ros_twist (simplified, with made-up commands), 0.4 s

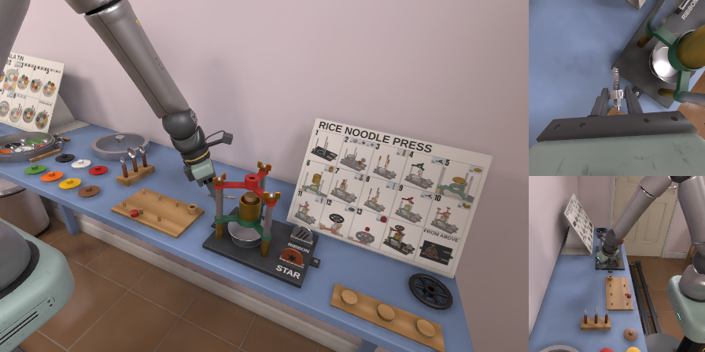R 460 -193 63, 18 -34 -92, -76 -65 9, 29. Base. Camera -41 -518 490, 80 31 -51, 41 -91 9

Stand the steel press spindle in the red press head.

twist: {linear: {x: -0.037, y: -0.084, z: 0.241}, angular: {x: -0.45, y: 0.94, z: 1.11}}
gripper: {position: 0.000}
cmd_vel: {linear: {x: 0.000, y: 0.000}, angular: {z: 0.000}}
